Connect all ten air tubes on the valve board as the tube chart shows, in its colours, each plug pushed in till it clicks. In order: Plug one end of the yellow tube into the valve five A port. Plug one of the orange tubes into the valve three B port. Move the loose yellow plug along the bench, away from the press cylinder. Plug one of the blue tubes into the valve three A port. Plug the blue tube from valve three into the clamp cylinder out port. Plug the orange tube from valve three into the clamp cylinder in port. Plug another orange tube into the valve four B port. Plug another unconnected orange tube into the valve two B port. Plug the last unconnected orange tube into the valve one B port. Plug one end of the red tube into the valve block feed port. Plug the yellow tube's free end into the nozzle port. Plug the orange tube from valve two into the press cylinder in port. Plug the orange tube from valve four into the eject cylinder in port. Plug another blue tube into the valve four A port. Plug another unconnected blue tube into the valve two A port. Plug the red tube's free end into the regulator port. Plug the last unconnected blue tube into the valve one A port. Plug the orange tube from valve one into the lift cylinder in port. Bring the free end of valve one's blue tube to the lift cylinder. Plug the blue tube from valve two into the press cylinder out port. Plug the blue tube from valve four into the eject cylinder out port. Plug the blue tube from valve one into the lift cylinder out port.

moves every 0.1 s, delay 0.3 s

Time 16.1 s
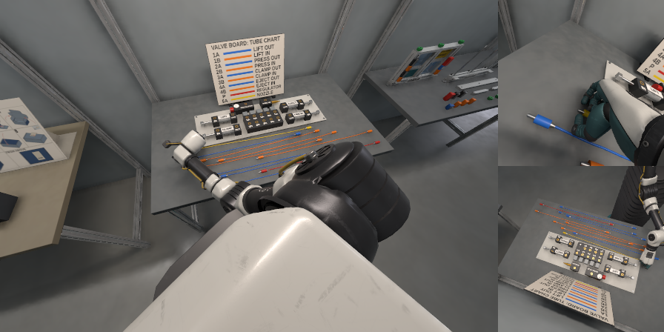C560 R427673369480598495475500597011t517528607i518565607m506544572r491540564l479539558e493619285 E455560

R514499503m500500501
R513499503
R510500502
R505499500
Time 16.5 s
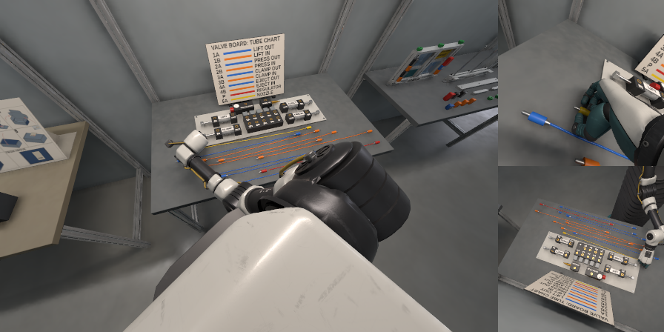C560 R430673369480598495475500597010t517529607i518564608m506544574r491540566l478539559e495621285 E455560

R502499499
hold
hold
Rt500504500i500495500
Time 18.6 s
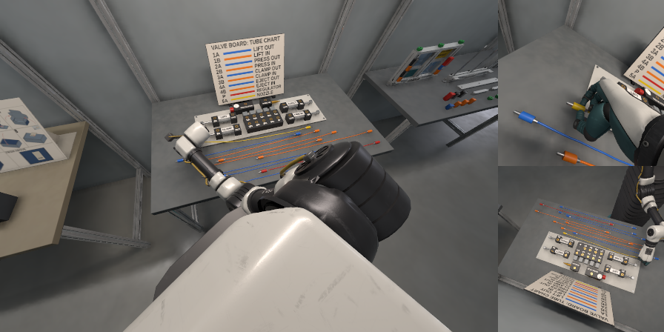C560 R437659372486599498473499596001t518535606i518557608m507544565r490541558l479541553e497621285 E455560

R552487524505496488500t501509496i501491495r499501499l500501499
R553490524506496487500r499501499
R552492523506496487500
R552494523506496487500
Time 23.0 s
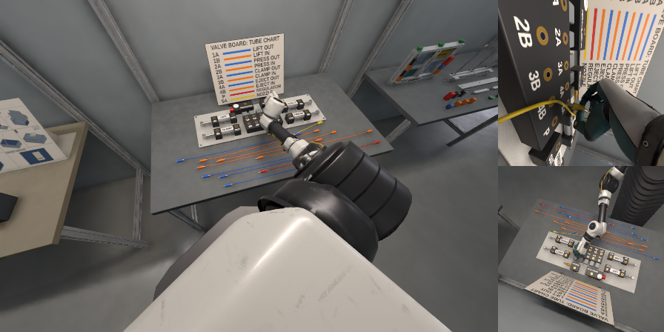C560 R539654429562564545441500581001t518535606i518557607m507545563r490543555l478542550e548610313 E455560

R493501494t503512494i502488492
R493501494t503511495i502489493
R495503496i502489494
R497505497t502510495
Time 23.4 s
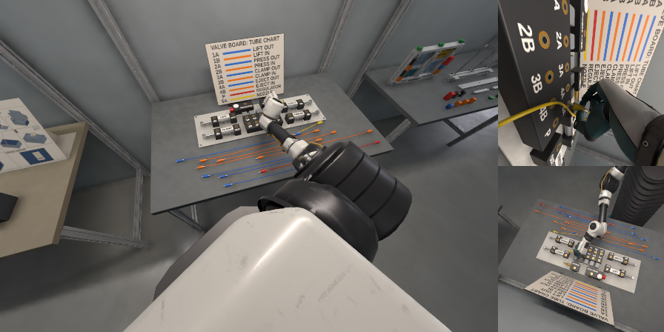C560 R537654428562564545441500581001t518535606i519557607m507545563r490543555l478542550e548611313 E455560

Ri502490494
R499504498t503510496
hold
hold
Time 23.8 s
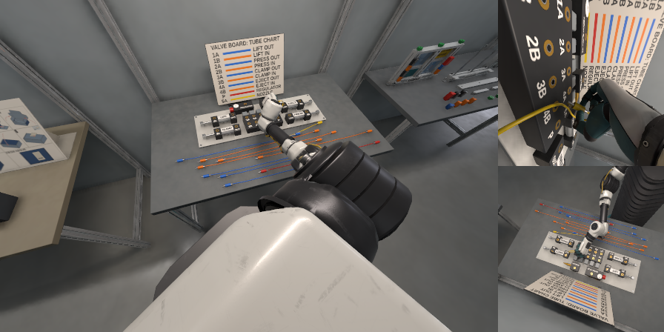C560 R536655427562564545441500581001t518534606i519557608m507545563r490543555l478542550e547611312 E455560

R499498499500500500500t501509496i500491494
Rt501508497i500492495
R500498499t501506498i501493496
Rt500504499i501496498
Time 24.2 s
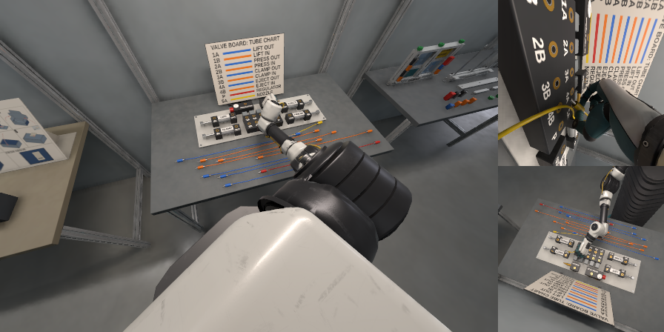C560 R536656427562564545441500581001t519534606i519557608m507545563r490543555l478542550e547611312 E455560

hold
hold
hold
hold
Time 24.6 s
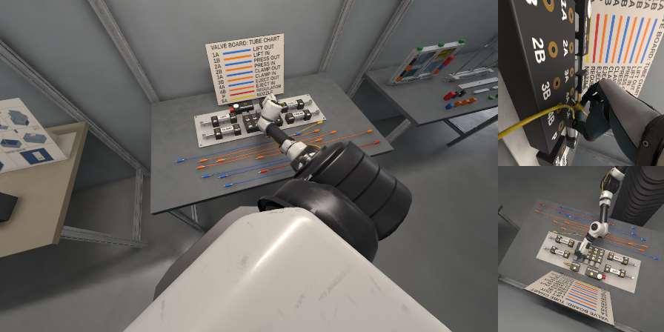C560 R536656427562564545441500581002t520534607i519557608m507545563r490543555l478542550e547611312 E455560

hold
hold
hold
hold
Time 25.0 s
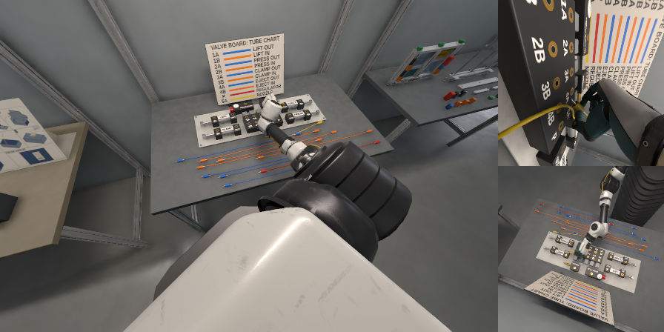C560 R536656427562564545441500581002t519534607i519557608m507545563r490543555l478542550e547611312 E455560

hold
hold
hold
hold
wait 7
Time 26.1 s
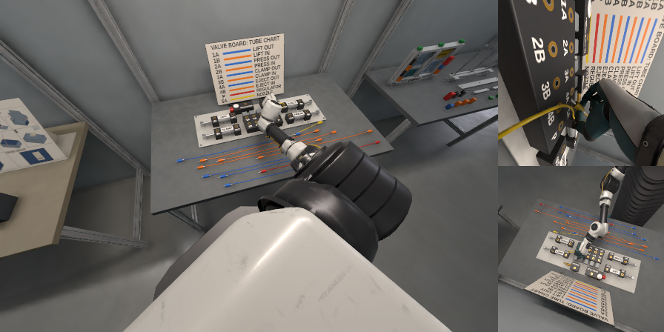C560 R536656427562564545441500581002t519534607i519557608m507545563r490543555l478542550e547611312 E455560

hold
hold
hold
hold
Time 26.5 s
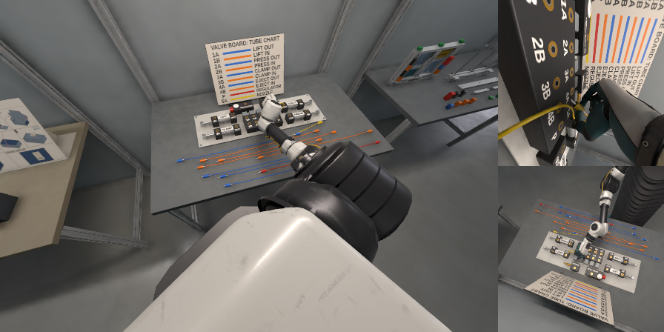C560 R536656427562564545441500581002t519534607i519557608m507545563r490543555l478542550e547611312 E455560

R500492499t499505498i500495498
R501485499
R508480501502500498500
R517479502503501496500
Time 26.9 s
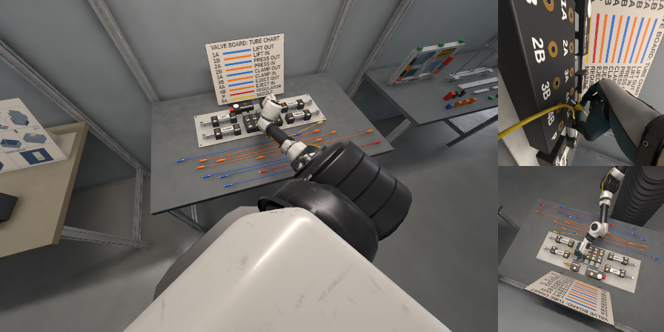C560 R536656427562564545441500581002t519534607i518557608m507545563r490543555l478542550e547611312 E455560

R529482503504501494500
R536487504505501493500
R540492505506502491500
R536496507507502490500
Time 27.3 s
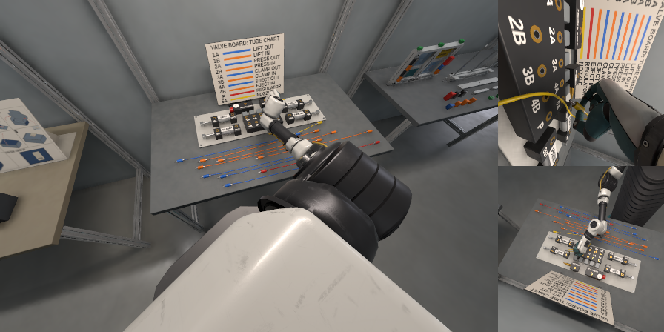C560 R542649428565560546442500581002t518534607i518558608m507545563r490543555l478542550e553609312 E455560

R513500507507502490500
R486504506507501491500
R467507503506501492500t500506497i501493496
R465508500504500494500t500505498i501494497
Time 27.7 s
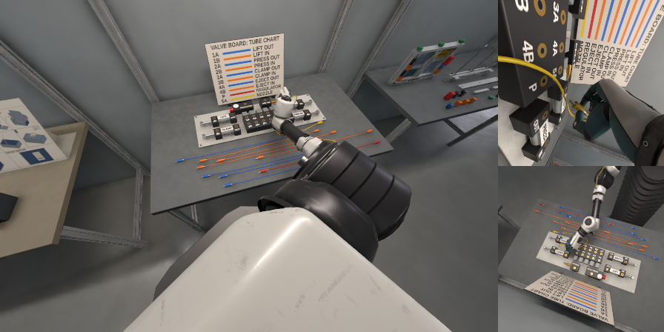C560 R555647431573547549444500583002t518534607i518558608m507545563r490543555l478542550e556607313 E455560

R473508497503500496500
R484507495
R494505495
R498501497
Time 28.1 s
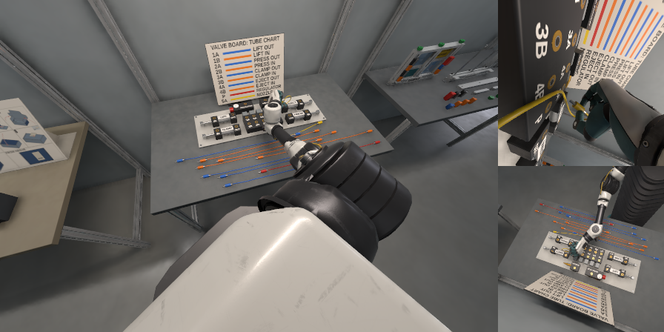C560 R544650432577538551445500583002t518534607i518558608m507545563r490543555l478542550e544611314 E455560

hold
hold
hold
hold
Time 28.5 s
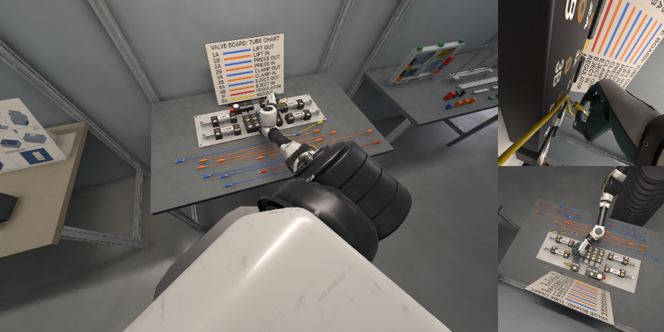C560 R542652431577537552445500583002t518534607i518558608m507545563r490543555l478542550e542611313 E455560

R498497502
R497497505
R496500505
R496502502
R497502496
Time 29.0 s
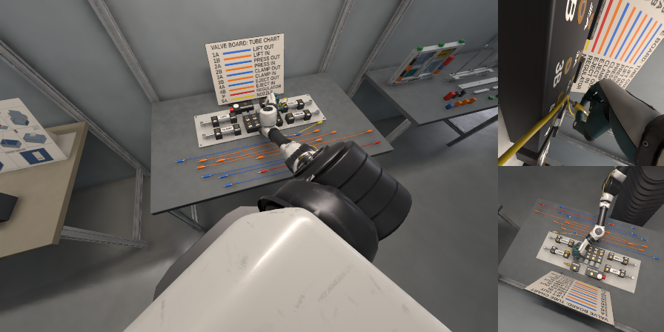C560 R542652432577537552445500583002t518534607i518558608m507545563r490543555l478542550e541611314 E455560

R499499491
R501498485
R503497481
R504497479
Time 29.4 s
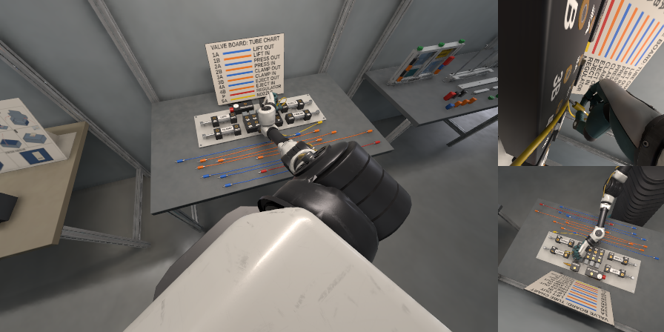C560 R541653432577538551445500583002t518534607i518558608m507545563r490543555l478542550e540611314 E455560

R506498478
R507498478
R507497480
R505494487
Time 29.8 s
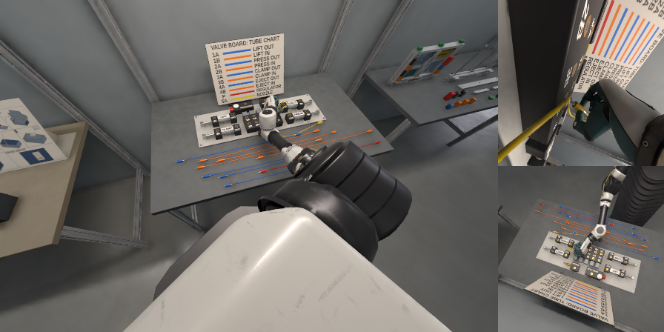C560 R542653425577538552444500583002t518534607i518558608m507545563r490543555l478542550e547614308 E455560

R503491496
R499491509
R497494519
R494497525
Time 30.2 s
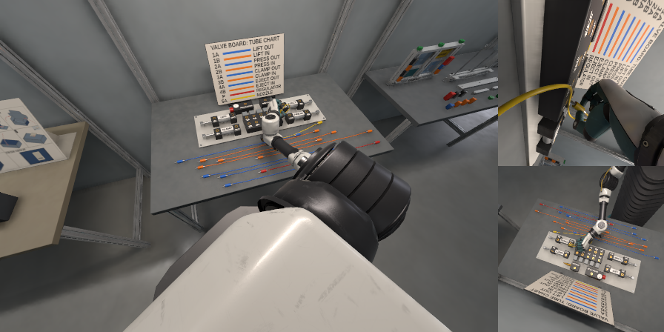C560 R544652419577538552444499583002t518534607i518558608m507545563r490543555l478542550e553614305 E455560

R493499524
R494501518
R496501511t500507497i501493496
R498500504500500500500t500505498i501494497
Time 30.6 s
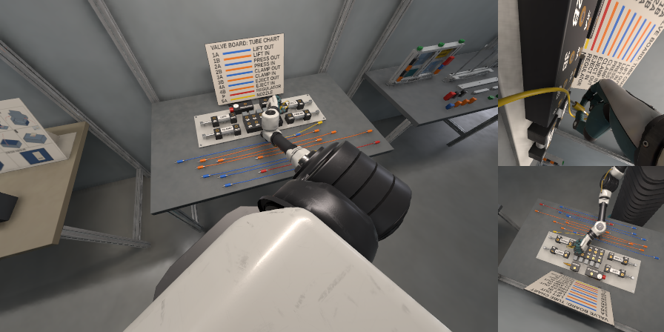C560 R543651427577537551445500583002t518534607i518558608m507545563r490543555l478542550e546612311 E455560

hold
hold
R500498499
hold
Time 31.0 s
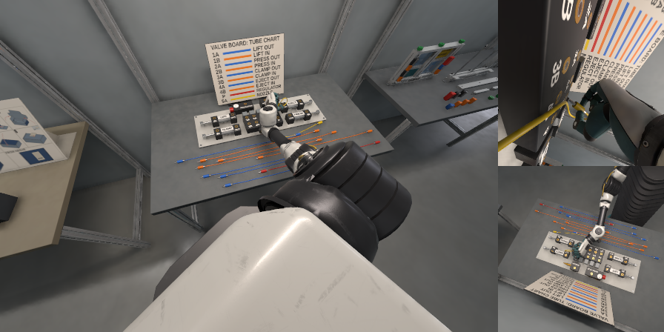C560 R542652431577538551445500583002t518534607i518558608m507545563r490543555l478542550e542611313 E455560

hold
R499499499
R498501499
R497502499
R498502498
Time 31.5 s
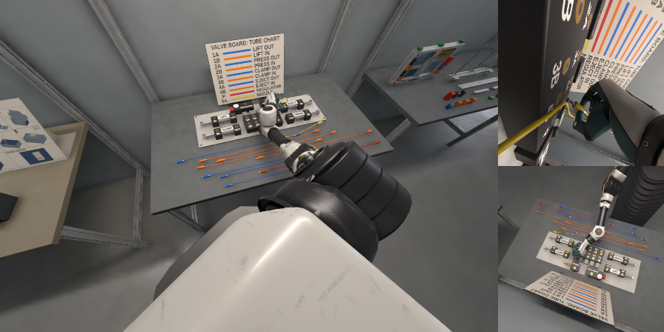C560 R542652431577537551445500583002t518534607i518558608m507545563r490543555l478542550e542611314 E455560

R497501498
R497501497
R497500496
R496500495
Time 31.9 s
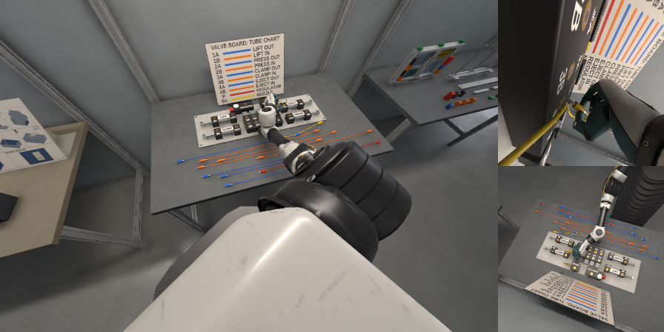C560 R541654431577537551445500583002t518534607i518558608m507545563r490543555l478542550e541611314 E455560

R494499494499500502500
R492498493498500503500
R490497492496500506500
R490499492494500509500
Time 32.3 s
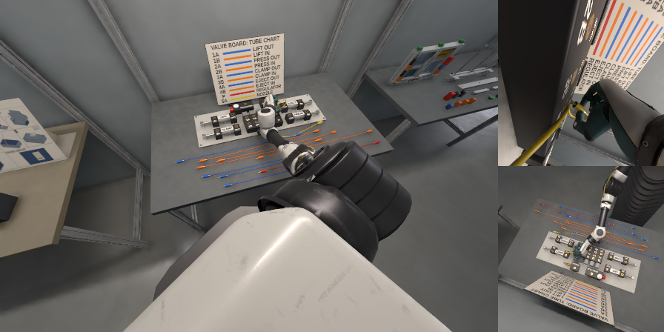C560 R540654430577538551445500583002t518534607i518558608m507545563r490543555l478542550e540612313 E455560

R493501494493500511500t502507497i501493496
R497503497493500510500t502505498i501494497
R500503499495500507500t502506497i501493496
Rt502508496i502492495
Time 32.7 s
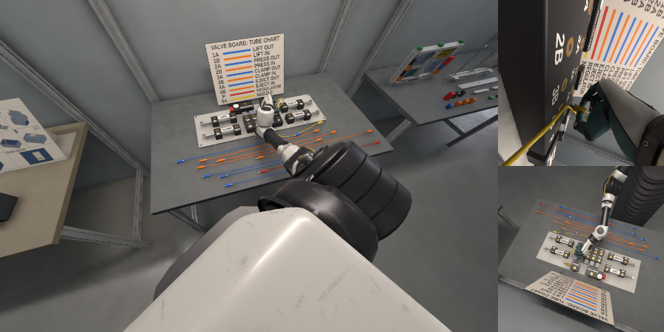C560 R536655428572550548445499583002t517534607i518557608m507545563r490543555l478542550e542613312 E455560

Rt502509496i502491495
Rt502510495i502490494
Rt503511495i502489494
R500499499t503513494i502488493
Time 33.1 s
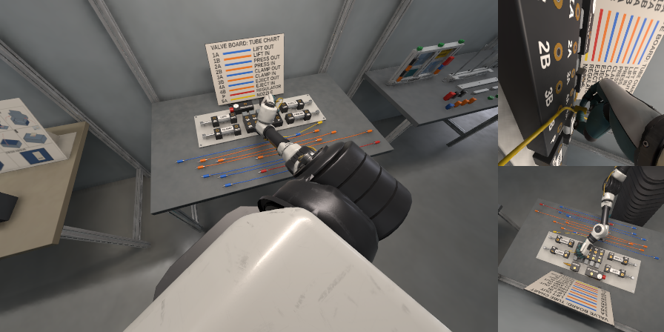C560 R536656428569556546444500583002t517534606i519557608m507545563r490543555l478542550e543612312 E455560

R500496499i502487492
R500493499
R500491499t502513493
R502492494
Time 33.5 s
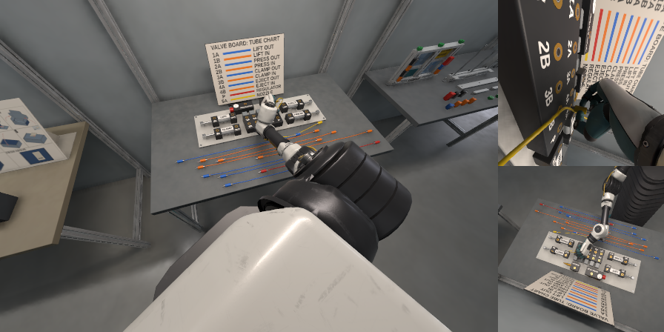C560 R536655427569556546445500583002t518534607i520557608m507545563r490543555l478542550e543612312 E455560

R506494487i496487491
R510495478
R515497470500501500500
R519497463499503500500t504513493i499487491
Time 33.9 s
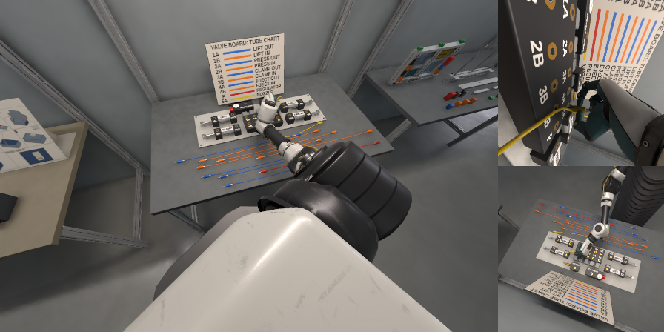C560 R537653425569556546445500583001t517534607i524556609m507545563r490543555l478542550e546613310 E455560

R523497459499504501500
R524495455499504501500
R525495454499504502500t503515491i502488492
R525494454499504502500
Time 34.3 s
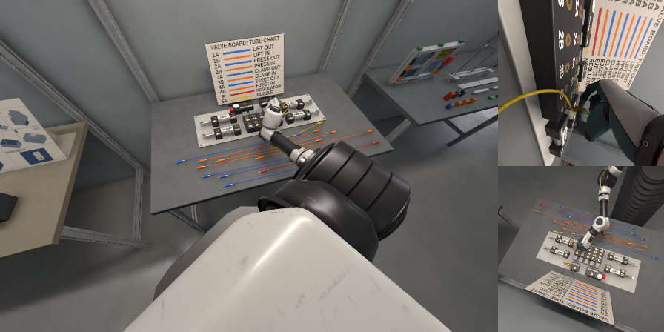C560 R543653413570557544447500585002t519533608i519557608m507545563r490543555l478542550e561612302 E455560

R525493455499505502500
R520487467499505501500
R511480490499506501500
R500478517499506501500
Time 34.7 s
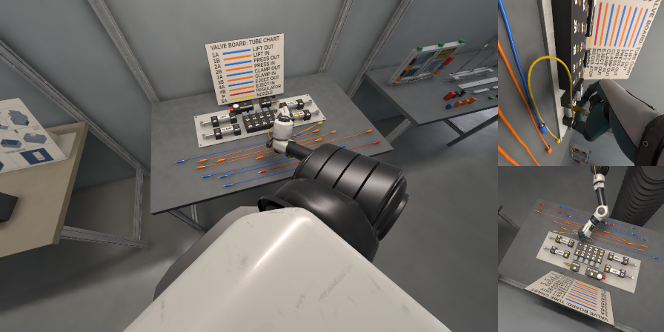C560 R553651395570559540451499587002t520533608i520557608m507545563r490543555l478542550e581600296 E455560

R488483536499506502500
R480491544499505502500t502511493i500492496
R475496546499504502500t501513492i500491495
R474499546499504501500t502514492i501490495
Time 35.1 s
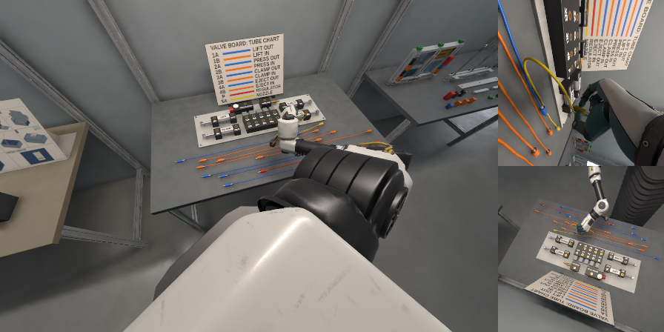C560 R555645397571561534457499590002t520533608i520557608m507545563r490543555l478542550e582595301 E455560

R473501546500503501500t502515491i502489494
R474505542500503501500t501515491
R477507536500502501500i500488492
R482510527t501514492i499487491
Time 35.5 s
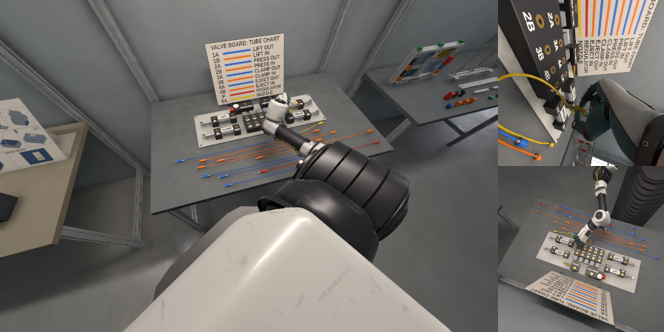C560 R546645415572564529463500593002t520534607i521557609m507545563r490543555l478542550e558609309 E455560

R489512517
R495511508
R499505502i502488492
Rt501510495i501491495
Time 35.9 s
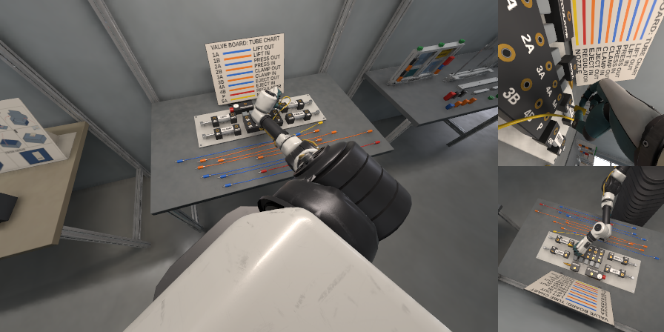C560 R539649426572565526465501594002t520534607i519558609m507545563r490543555l478542550e540610316 E455560

Rt500507496i500494496r500501500
hold
hold
R499503498i501494497
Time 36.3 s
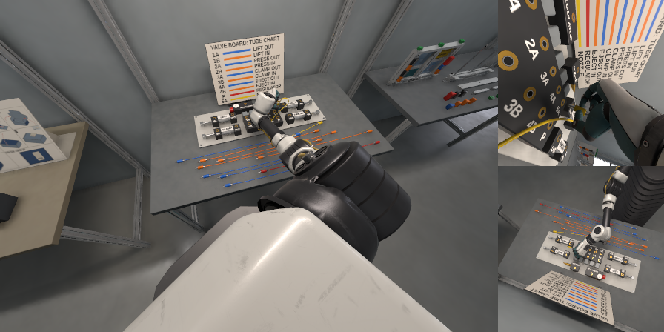C560 R539651427572564527465500594002t520534607i518557609m507545563r490543555l478542550e538610317 E455560

R499507498
R499509497
R499505498
R497502498
